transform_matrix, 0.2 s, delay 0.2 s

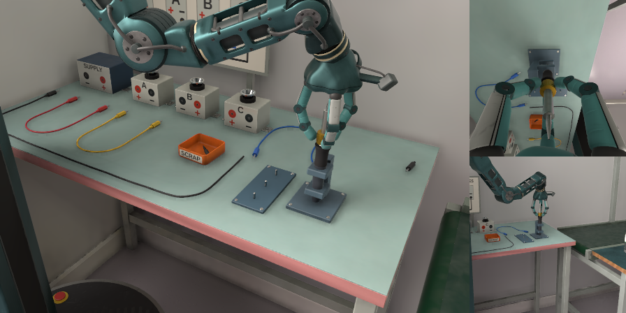R 578 -130 957, 0 -1 -100, -92 -39 1, 27, tips 0 -22 153, 19 11 153, -19 11 153. Camera 329 -806 1320, 11 86 -51, 99 -12 2
matrix: 0.387 -0.922 -0.005 0.578 -0.922 -0.387 -0.007 -0.130 0.005 0.007 -1.000 0.957; gripper: 0.027; thumb: 0.000 -0.022 0.153; index: 0.019 0.011 0.153; middle: -0.019 0.011 0.153

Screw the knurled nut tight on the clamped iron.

matrix: 0.964 -0.267 0.002 0.579 -0.267 -0.964 -0.005 -0.131 0.004 0.004 -1.000 0.957; gripper: 0.030; thumb: 0.000 -0.023 0.153; middle: -0.020 0.012 0.153
